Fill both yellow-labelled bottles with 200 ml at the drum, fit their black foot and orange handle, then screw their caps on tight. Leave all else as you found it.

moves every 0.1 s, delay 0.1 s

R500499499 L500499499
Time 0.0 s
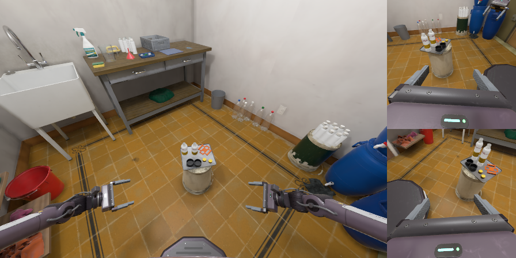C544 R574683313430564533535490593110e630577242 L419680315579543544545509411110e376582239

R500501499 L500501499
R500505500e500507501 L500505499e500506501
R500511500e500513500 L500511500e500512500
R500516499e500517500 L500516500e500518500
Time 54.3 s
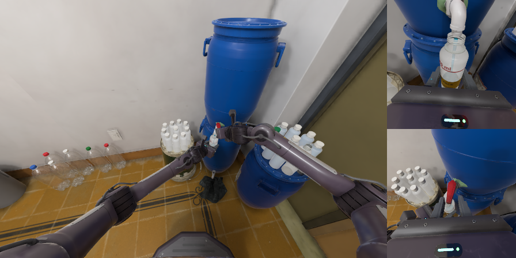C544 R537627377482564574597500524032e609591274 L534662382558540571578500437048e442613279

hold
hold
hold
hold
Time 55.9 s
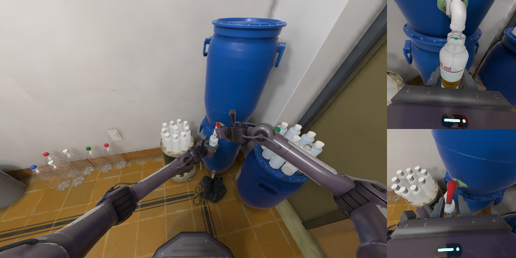C544 R537627377482564574597500524032e609591274 L534662382558540571578500437048e442613279

hold
hold
hold
hold
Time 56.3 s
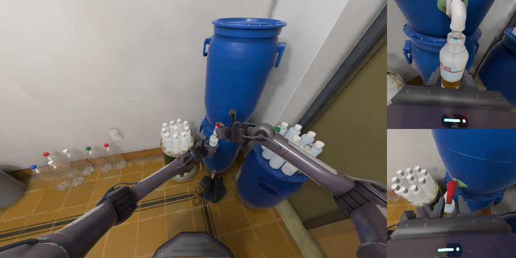C544 R537627377482564574597500524032e609591274 L534662382558540571578500437048e442613279

hold
hold
hold
hold
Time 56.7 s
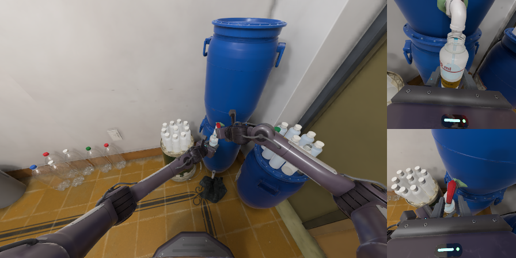C544 R537627377482564574597500524032e609591274 L534662382558540571578500437048e442613279

hold
hold
hold
hold
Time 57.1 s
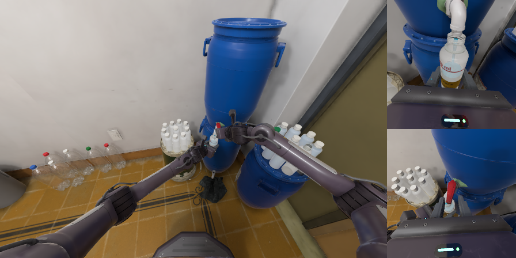C544 R537627377482564574597500524032e609591274 L534662382558540571578500437049e442613279

hold
hold
hold
hold
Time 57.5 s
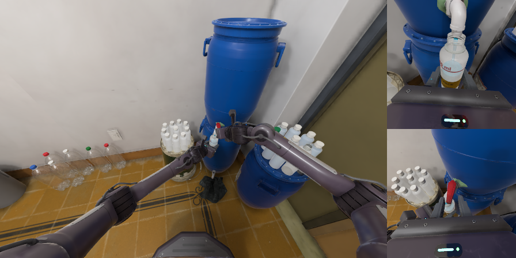C544 R537627377482564574597500524032e609591274 L534662382558540571578500437049e442613279

hold
hold
hold
hold
